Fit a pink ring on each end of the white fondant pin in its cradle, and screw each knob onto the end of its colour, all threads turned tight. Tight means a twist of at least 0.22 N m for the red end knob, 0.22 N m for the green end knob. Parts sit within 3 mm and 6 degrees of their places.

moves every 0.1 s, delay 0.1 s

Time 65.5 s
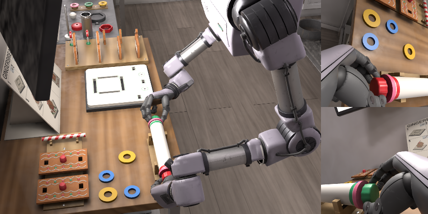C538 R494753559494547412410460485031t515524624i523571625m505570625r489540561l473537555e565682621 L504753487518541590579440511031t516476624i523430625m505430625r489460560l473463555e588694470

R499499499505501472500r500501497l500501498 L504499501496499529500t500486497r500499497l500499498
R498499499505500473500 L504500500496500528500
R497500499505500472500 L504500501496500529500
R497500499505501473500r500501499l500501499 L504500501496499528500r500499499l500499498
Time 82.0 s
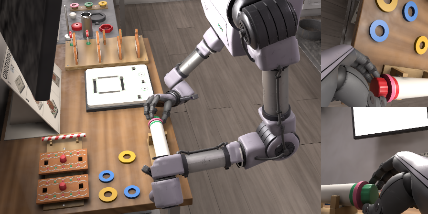C538 R495754559474533409436424490035t515522624i523572625m505572625r489540566l473537559e557689613 L504754488532523592545411507035t515478624i523429625m505427625r489460566l473463559e575698471

Rt501504499i500498499m500499499r500500499 Lt500499500i500501500m500499500
Rt501510498i500496499m500497499r500500497l500500498 Lt501495499i500503499m500501500r500500499l500500499
Rt501514497i499493498m500495498 Lt501490498i500505499m500503499r500500497l500500497
R500500500501500498500r500500497l500500497 L501500501500500502500m500504499
R499499500503500480500i499493499m500494499r500500497 L502499501497500520500t501489498i499507499m500505499r500500497
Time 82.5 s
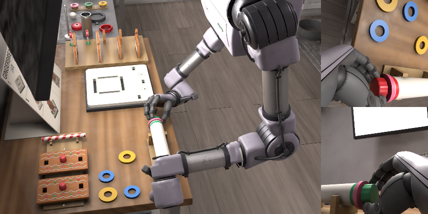C538 R495754559474533409436424490032t515523624i523570625m505570624r489540563l473537558e557689613 L504754488532524592545411507032t515476624i523430625m505429625r489460564l473463557e575698471

R498498500506499461500l500500498 L503497501494500539500r500500497l500500498
R499498500507500459500r500500497l500500498 L505497501494500541500t500487497l500500498
R498498500506501466500i499492498m500494498r500501497l500500498 L503498500495500534500t500485496i499507498m500505498r500500497l500500498
R498499499505501471500 L503499501495499529500t500486497i499508498l500499498
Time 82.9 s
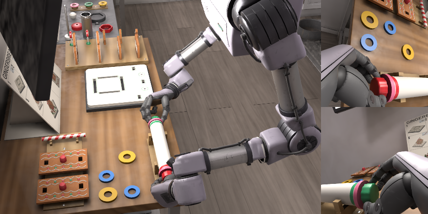C538 R495754558495547412408464485032t515524624i523571625m505570625r489540560l473537555e566681621 L504753488517542589581443512031t516476624i523430626m505430625r489460560l473463555e589694471

R498499499505500473500r500501498l500501498 L504499501496499528500r500499497l500499498
R497499500505500473500 L504500501496500528500m500505499l500499498
R497499499505500473500 L504500501496500528500
R497500500505501473500r500501499l500501498 L504500501497499527500r500499499l500499499
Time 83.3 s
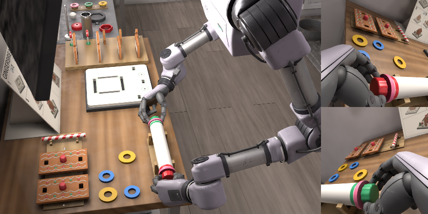C538 R494753558516550415401505484032t514524624i523570625m505570625r488541557l473538553e570678623 L505753488497551586597482514031t515476624i523430625m505430625r488459557l473461552e599689469

R497500500505500472500 L503501501497499528500
R497501500506500469500 L504502501496500531500
R496501500507500467500 L504502501495500533500
R497502499507500465500 L504502501495500535500
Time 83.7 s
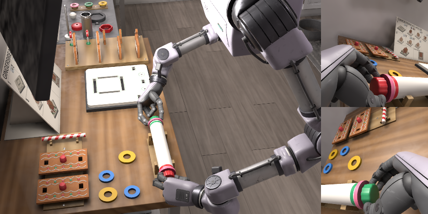C538 R494753558537545419413547486032t514524624i523570625m505570625r488542556l472539551e569681617 L506753488475549583596525514031t515475624i523430625m505429625r488458557l472461552e603686461

R497503499506500461500 L503503501494500539500
R498503500506500459500 L503504500494500541500
R498502500505499471500 L501502499496499530500
R499501500502499488500 L500501499
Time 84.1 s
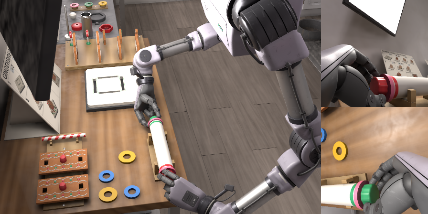C538 R493754558556526421451587493032t514523624i523570625m505569625r488542556l472539551e557690612 L506754488450535579568573510031t516475624i523429626m505429625r488458556l472461552e593691457

R501500500500499497500 L501500500500501503500
hold
hold
R500500500500500501500t502511498i500494499m500495498r500501499l500501500 L500500499500500498500t500489497i499508498r500499499l500499499
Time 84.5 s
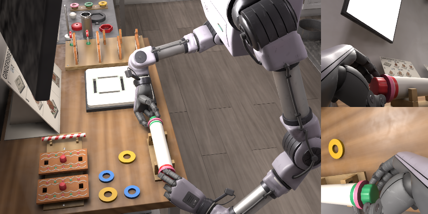C538 R493754558558523422455589493032t514523624i523570625m505569625r488542556l472539551e554691610 L506754488448533579563577510031t515475624i523430626m505429625r488458556l472461552e589693457

R500500500500500504500t501504500i500498500m500498500 L500500499501500496500t500496499i500503499m500502499
R501499500499500509500t499500500i500501500m500501500r500499500l500499500 L500500499502500491500t500501500i500499500m500499500r500501500l500501500
R501498500497500515500t499499500r500499501l500499500 L499499499502501484500r500501501l500501501
R502498500495500525500m500501500 L499499500504501474500i500499500m500499500
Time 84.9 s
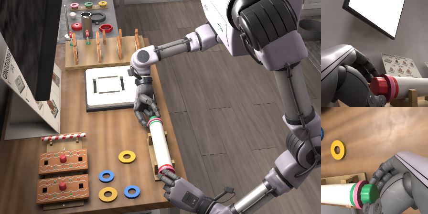C538 R493754558556528422447585492034t515522624i523572625m505571625r488542556l472539551e556690611 L506754488452536580571570511033t515477624i523428625m505428625r488458556l472461551e591692457

R503498500494500533500t500499500i500501500m500501500 L498499501505500467500t500501500i500499500
R504497501494500536500t500498500i500502500m500502500 L498498501505500465500t500502500i500498500m500498500
R504497501494501536500t500497500i500502500m500503500 L497498500505499465500t500505500i500496500m500496500r500501502l500500501
R504498500494501535500i500502500 L496498499504499466500m500497500r500501505l500501504
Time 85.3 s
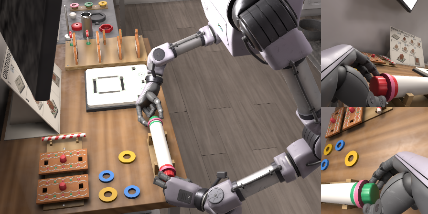C538 R494753558539545419414549486038t514521624i523574625m505573625r488542557l473539551e566684616 L506754489474549583595528513037t515478624i523426626m505426625r488458557l472461552e601687459

R504500500495501533500i500501500 L495498499504499468500i500499500m500499500r500502506l500502505
R503501501495501529500 L495499499504499470500r500501506l500501505
R503500501495500527500i500499500 L497501500504500472500l500500504
R503500502495500527500 L497501500504500472500r500500503
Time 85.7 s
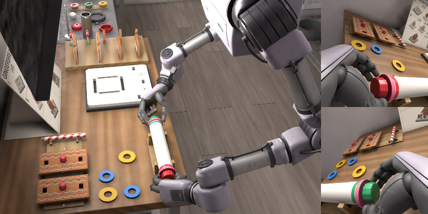C538 R495753558513552415401499484041t514519624i523575625m505575625r488542557l473539551e571677622 L505753488499549587596477514042t515482624i523424626m505424625r489460564l473462558e600689469

R502501501495500528500r500500501l500500501 L497501500504500471500
R501501501495500530500 L497502500504500470500
R501501501494500531500 L497502500505501469500
R502501501493500537500 L497503500506501463500
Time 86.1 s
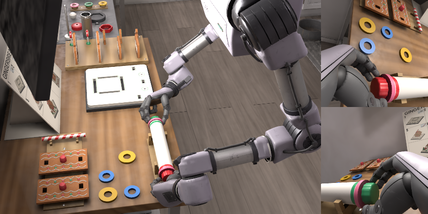C538 R495754559494548413409462485041t514519624i523574625m505574625r488542557l473539552e567679623 L504753488516542589581442513042t515482624i523424626m505424625r489460566l473462559e593692471

R503502500492500542500r500499502l500499502 L497503500506501457500
R501501499494500530500m500501500r500499503l500499503 L497502500504501470500
Rr500499503 L499500500502501488500
R502500500499499502500t501499500i500501500r500499504l500500503
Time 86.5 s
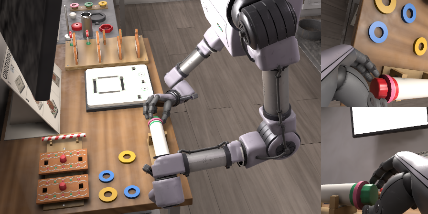C538 R494754559474534410436424490041t514519624i523574625m505575625r488541560l473538554e558688614 L504754488531524592545411508042t515482624i523424626m505424625r489460566l473462559e576698471

Rr500499504l500500504
Rt501501500i500499500m500499500r500500505l500500504 Lt500499500i500502500m500502500
Rt500505500i500496500m500495500r500500503 Lt500495500i499506500m500505500
Lm500505500
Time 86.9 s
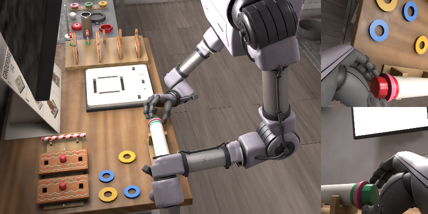C538 R495754559474533409436424490041t515519624i523574625m505575625r489540565l473538559e557689613 L504754488532524592545411507041t515481624i523425626m505425625r489460566l473462559e575698471

Rt500504500i500496500m500495500 Lt500495500i500505500m500505500
Rt500503500i500497500m500501500 Lt501500500i500502500m500501500
Ri500499500m500498500 Lt501495499i500504499m500502499r500500499
Rt501508498i500497499m500496498r500500497l500500498 Lt501489498i499507498m500505498r500500497l500500497
Rt501513497i500494499m500492498 Lt501486497i499508498m500506498
R500500500501500498500m500493498r500500497l500500497 L500500500500500502500t501488497r500500497
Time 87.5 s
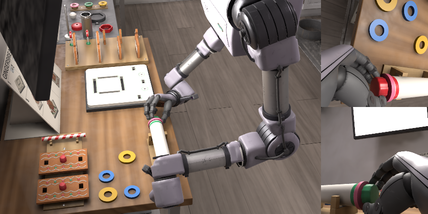C538 R495754559474533409436424490033t515523624i523571625m505571625r489540565l473538559e557689614 L504754488532524592545411507032t515477624i523429626m505430625r489460565l473462559e575698471

R499499500504500481500t501513497i499493499m500492498r500500497 L501499501497500519500t501487497i499509498m500507498r500500497l500500498
R498498499506499461500l500500498 L503497501494500539500l500500498
R499498500506500459500r500500497l500500498 L505497501494500540500r500500497l500500498
R497499499506501468500r500501497l500500498 L503498500495500533500t501486497r500499497l500499498
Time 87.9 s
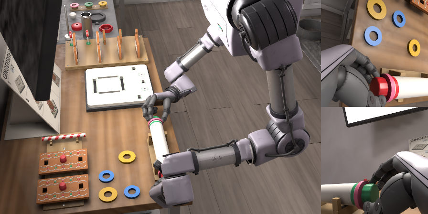C538 R495753559490545411413453486031t515525624i523571625m505571625r489540561l473538555e566681621 L505753488521539590574434511031t515476624i523430625m505431625r489460561l473462555e589694472

R498500499506501472500 L503499500496499528500
R498500499505500473500r500501498l500501498 L503499501496499527500r500499498l500499498
R497500499505500473500 L504499501496500528500
R497500499505500473500r500501498l500501498 L503500501497500528500
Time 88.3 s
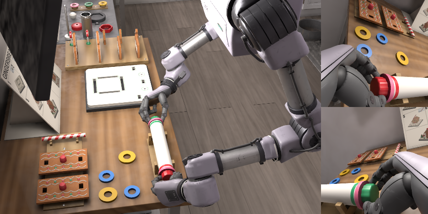C538 R495753558509551414402489484031t516525624i523571625m505571625r488541558l473538553e569677624 L505753488505549587593466514031t515476624i523430625m505431625r488459558l473461553e597690471

R497501499505501473500 L504500501497500528500r500499499l500499498
R497501499505500472500 L503500501496500528500
R497502499506500469500r500501499l500501499 L504501501496500530500
R497502499506500467500 L504502501496500532500
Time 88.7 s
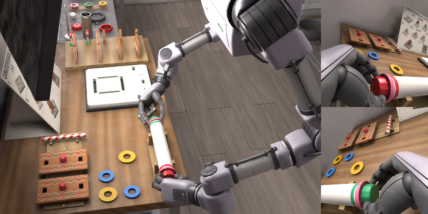C538 R494753558529548417406530485031t515524624i523570625m505570625r488542556l472539552e571680619 L505753489484551584599508514031t515476624i523430625m505431625r488458557l472460551e603687464

R498503499506500465500 L504502501496500535500
R498504499507499461500 L504503501495500539500
R498504499507499459500 L504503500494500541500
R499502499505499471500 L502502500496500529500t499488497i499510498r500499499
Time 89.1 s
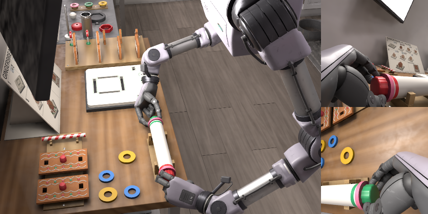C538 R493753558550534421434574490031t515523624i522569625m505570625r488543555l472540551e561687613 L506754489458542581581557512031t516476624i523429625m505430625r488458556l472460550e597689457

R501501500502499488500 L501501500499500512500
hold
hold
R501500500500499501500t501511498i500495499m500494498 L500500500500501498500t500489498i499508499m500506499
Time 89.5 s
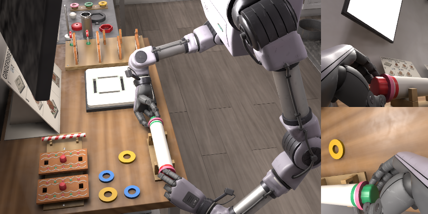C538 R493754558558524422455589493031t515524624i522569625m505570625r488543555l472540551e554691610 L506754489448533579563577510031t515476624i523429625m505430625r488457555l472460550e589693457

R501500500499500503500t500505499i500498499m500498499 L500500500500501496500t500495499i500503499m500502499
R501499500498500509500t499500500i500501500m500501500 L500499500501501491500t500501500i500499500m500499500
R502499500498500516500t500499500 L500499500503500484500
R503498500496500525500i500501500m500501500 L499499500504500475500i500499500m500499500
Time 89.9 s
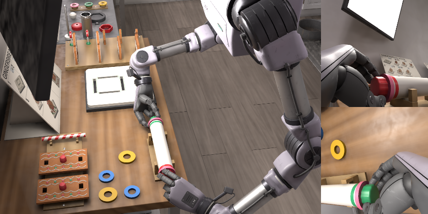C538 R493754558557526422449586492033t515523624i523570625m505571625r488543555l472540551e556690611 L505754489451536580569572510033t514477624i523429625m505429625r488457555l472460550e591692457

R503498500494500532500t500499500i500501500m500501500 L498499501505501467500t500501500i500499500m500499500
R504498500494500536500t499498500i500502500m500502500 L498498501505500464500t500502500i500498500m500498500
R503497500494500536500t499497500i500504500m500504500 L497498501504500465500t500504500i500496500m500497500
R504498500494500535500m500503500 L496499501504500466500i500495500m500497499
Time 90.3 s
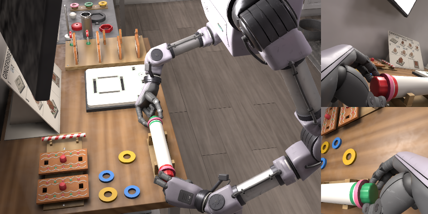C538 R494754558542543420418556487036t515521624i523572625m505572625r488543555l472540551e567684616 L506754488471547583593535513036t514478624i523427625m505426626r488457555l472460550e601687458

R503499500494501533500t500499500 L495499499504499467500i500497500m500498500r500500501
R503500500494501529500i500501500 L496500499503499470500i500499500
R504500500495500528500r500499502l500499501 L496500499503499472500i500501500r500502504l500502504
R503501501496500527500t500499500r500498504l500499503 L497501500503500473500r500501505l500501504
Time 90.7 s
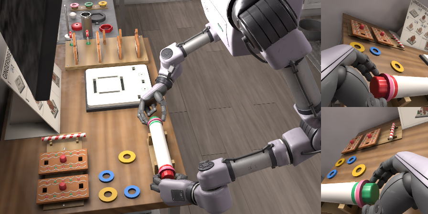C538 R495753558518551416402509484042t515519624i523576625m505575625r488543555l472540551e572678621 L505753488494550586598486514043t514481624i523423625m505424625r488457556l472460550e601688468

R502501501495500527500 L497501500504501471500r500501505l500501504
R501500501494500529500 L497501500504501470500t501501500r500501505l500501505
R501500501494500532500r500500502l500499502 L496502500504501469500r500501504
R502502501493500538500r500500502l500499502 L497503500506501463500r500501504l500501504
